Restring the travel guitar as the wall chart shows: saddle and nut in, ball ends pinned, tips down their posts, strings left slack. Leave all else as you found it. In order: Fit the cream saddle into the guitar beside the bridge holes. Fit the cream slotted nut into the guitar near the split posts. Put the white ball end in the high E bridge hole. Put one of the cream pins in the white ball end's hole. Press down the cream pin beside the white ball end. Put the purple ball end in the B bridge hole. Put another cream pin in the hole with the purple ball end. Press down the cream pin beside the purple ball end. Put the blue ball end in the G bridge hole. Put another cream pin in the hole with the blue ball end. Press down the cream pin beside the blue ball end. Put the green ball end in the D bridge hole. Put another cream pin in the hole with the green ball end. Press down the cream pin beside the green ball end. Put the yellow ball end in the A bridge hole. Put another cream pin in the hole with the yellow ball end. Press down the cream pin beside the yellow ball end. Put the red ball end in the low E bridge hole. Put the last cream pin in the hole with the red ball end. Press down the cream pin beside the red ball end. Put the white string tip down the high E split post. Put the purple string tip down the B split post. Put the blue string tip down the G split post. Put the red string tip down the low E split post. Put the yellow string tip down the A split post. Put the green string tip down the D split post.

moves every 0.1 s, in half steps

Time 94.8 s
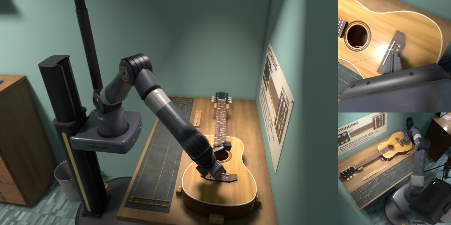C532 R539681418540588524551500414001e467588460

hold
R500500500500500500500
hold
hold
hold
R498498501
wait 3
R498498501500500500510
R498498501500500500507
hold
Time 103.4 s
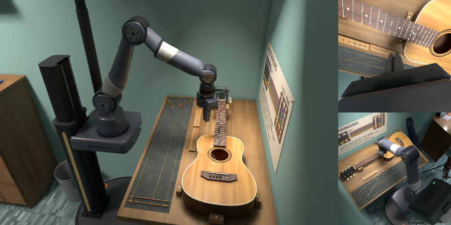C532 R537669493500600501540501408006e465566505

R506492395
R505492397
R506492398
R507492397
R506492395
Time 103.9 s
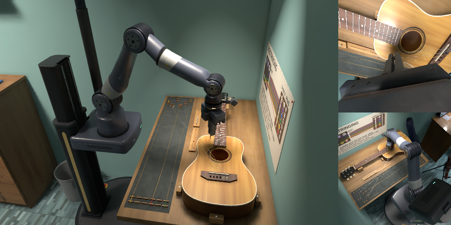C532 R539667464500600501540501408006e469571493

R506492395
R506494395
R506496398
R506498398
R504504400
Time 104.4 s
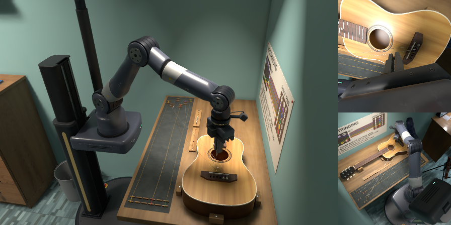C532 R541666435500600501540501408006e474580479

R501514411
R501522426
R500526453
R499530477
R499524493
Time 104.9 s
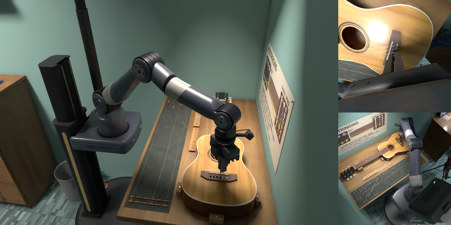C532 R541673418500600501540501408006e477590468

R497516500
R498506501
hold
hold
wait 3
R498498504
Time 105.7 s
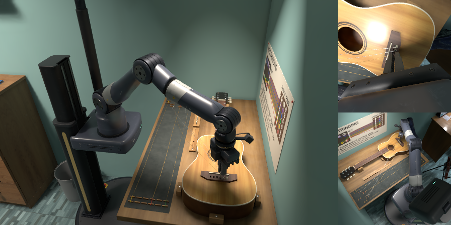C532 R541675418500600501540500408006e478591468

hold
hold
R497498503
hold
hold
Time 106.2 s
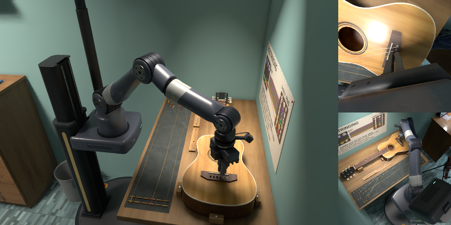C532 R541675418500600501540500408006e478590468

R498500501
R498502501
R500504503500500503500
R500504503
R500506500
R498508501
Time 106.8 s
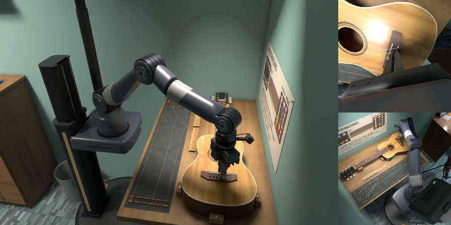C532 R542677419499600501540501408006e479591468

R498508501
R498508501
R497508500
R498508501
R498510501
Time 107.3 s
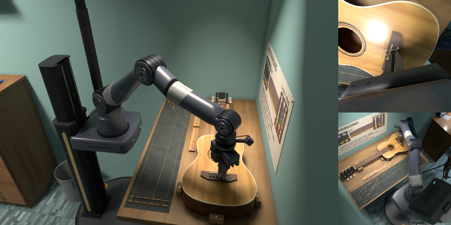C532 R542678419499600500540501408006e479592468

hold
R498510501
hold
hold
R500500500
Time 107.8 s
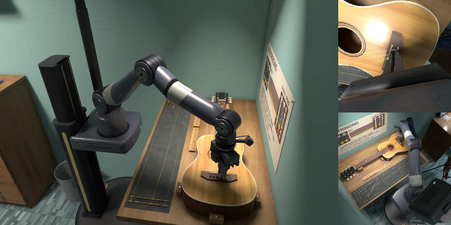C532 R542679419499600500540501408006e479592468

hold
hold
hold
R498498501
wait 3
R498498501500500500510
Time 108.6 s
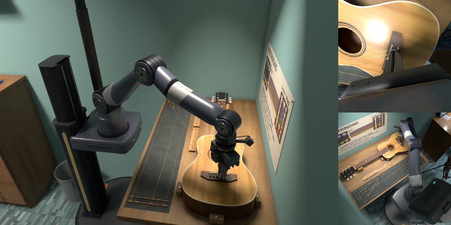C532 R542679419499600501540501408006e479592468

R498498501500500500504
hold
hold
hold
R497496500
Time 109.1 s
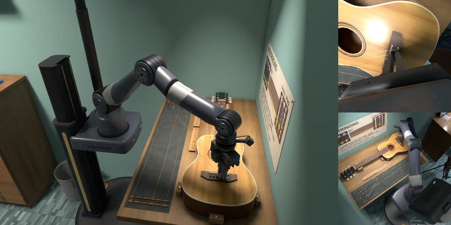C532 R542679419499600501540501408010e479592468

R496492501500498500500
R496486501500488500500
R494482500500478497500
R492486496500462497500
R489494496500448500500
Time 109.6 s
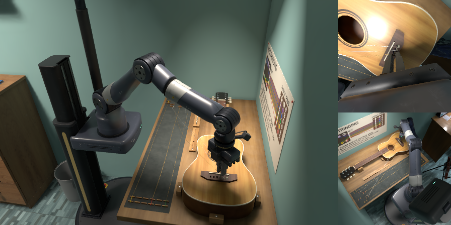C532 R541676418500600501555501417009e478590468

R489498496500442500500
R489498496500440497500
R489498496500440497500
R489500496502446499500
R490502498500456500500
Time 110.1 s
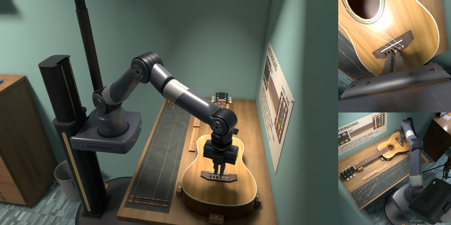C532 R538676417500600501591500458009e476589468

R493506498499470498500
R496510501499484498500
R497512500
R498514501
R498516501
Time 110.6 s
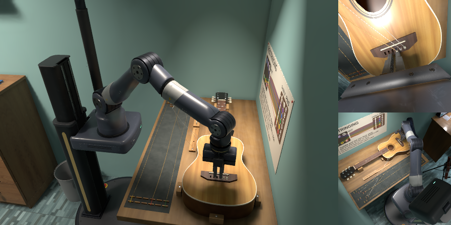C532 R538678417501600501596499472009e476589467

R498518501
R497522503
R497522503
R498518501
R498514501
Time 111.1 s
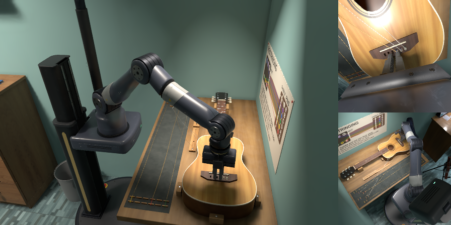C532 R537681417501600501596499472009e476590467

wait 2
R498504501
R497496503
R494480502498500501500
R485464504494500502504
R468462506485496504500
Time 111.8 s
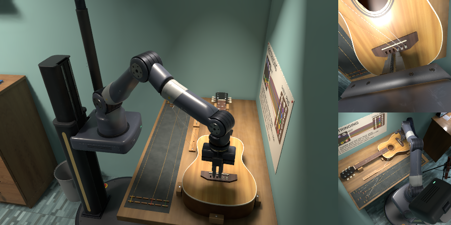C532 R536677417500600499596500472010e475587469

R455466509477494507500
R447472511471492506500
R441476511467492507500
R438486507467492507500
R440498503467492507500
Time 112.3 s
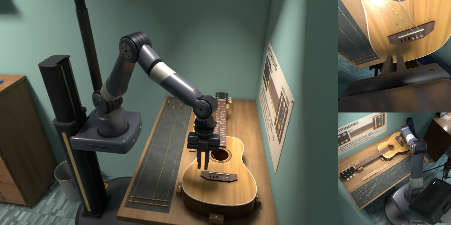C532 R522670419495596472598499480013e465573480

R443512498464494507500
R446520495465496506500
R446524495465496506500
R445524494465496506500
R446522495464494504500
